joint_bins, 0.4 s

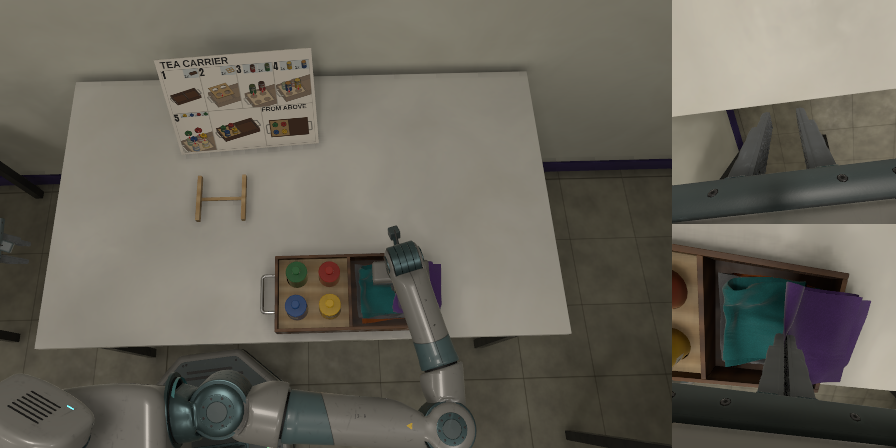R joints 105 108 -104 117 83 -93 15, 311 -647 103, -1 -5 -100, -10 -99 5, 2. L joints 92 61 -88 128 85 -88 -30, 506 299 149, 14 -1 -99, -98 12 -14, 33. Torso joints 690. Base. Camera 60 -456 1417, 32 -4 -95, -12 -99 0

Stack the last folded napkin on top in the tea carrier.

118 119 119 152 109 134 162 4 128 128 128 128 128 128 128 67 128 128 128 128
